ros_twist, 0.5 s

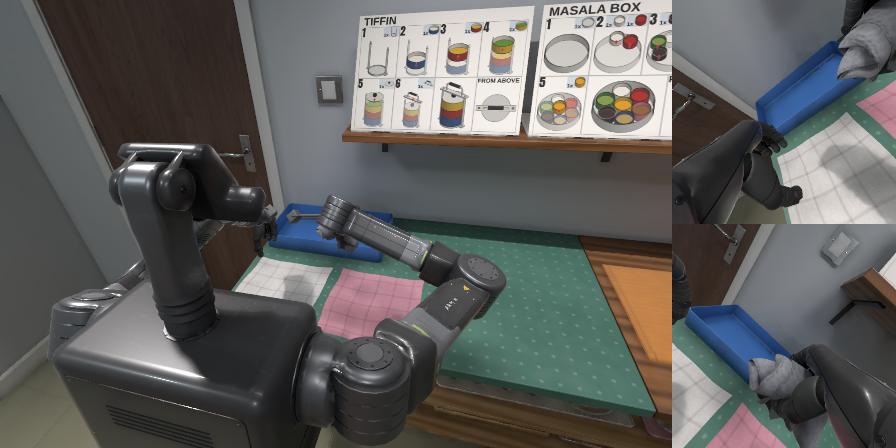R 557 -43 952, 28 5 -96, 94 17 29, 21, tips 15 29 124, 21 66 125, 4 65 125, -13 60 122, -28 62 110. L 506 162 922, 0 -1 -100, -100 2 0, 60, tips 15 -9 124, 21 -84 126, 4 -84 125, -12 -85 122, -28 -87 109. Base. Camera -205 -277 1509, 79 26 -55, 26 -96 -7

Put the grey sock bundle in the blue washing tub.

right_twist: {linear: {x: 0.000, y: 0.000, z: 0.000}, angular: {x: 0.00, y: 0.00, z: 0.00}}
right_gripper: {position: 0.019}
right_thumb: {thumb_x: 0.000, thumb_y: 0.000, thumb_z: 0.000}
right_index: {index_x: 0.000, index_y: 0.000, index_z: 0.000}
right_middle: {middle_x: 0.000, middle_y: 0.000, middle_z: 0.000}
right_ring: {ring_x: 0.000, ring_y: 0.000, ring_z: 0.000}
right_little: {little_x: 0.000, little_y: 0.000, little_z: 0.000}
left_twist: {linear: {x: 0.000, y: 0.000, z: 0.000}, angular: {x: 0.00, y: 0.00, z: 0.00}}
left_gripper: {position: 0.060}
left_thumb: {thumb_x: 0.000, thumb_y: 0.000, thumb_z: 0.000}
left_index: {index_x: 0.000, index_y: 0.000, index_z: 0.000}
left_middle: {middle_x: 0.000, middle_y: 0.000, middle_z: 0.000}
left_ring: {ring_x: 0.000, ring_y: 0.000, ring_z: 0.000}
left_little: {little_x: 0.000, little_y: 0.000, little_z: 0.000}
cmd_vel: {linear: {x: 0.010, y: 0.208}, angular: {z: -0.061}}
